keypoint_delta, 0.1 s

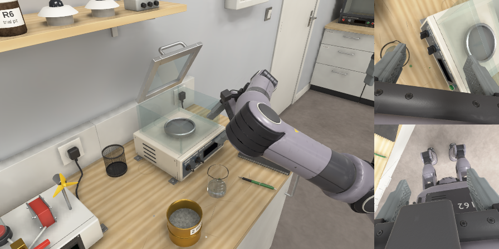R 582 313 702, 0 100 0, 100 0 7, 94. L 90 474 694, -59 80 11, -20 -28 94, 94. Camera 708, 0 55 83, 100 1 0

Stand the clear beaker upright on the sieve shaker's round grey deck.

R500500500 L518548484502512484491484476
